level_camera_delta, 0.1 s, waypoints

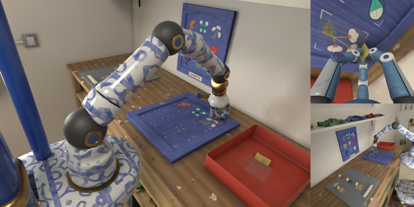R 320 558 788, 20 97 16, 78 -26 57, 0, tips 0 -5 146, 5 6 146, -5 6 146. Base. Camera 593, 2 53 85, 100 -3 0

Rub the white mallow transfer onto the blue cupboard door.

R498499499506500491521t500521487i477483480m523484480 B500501500
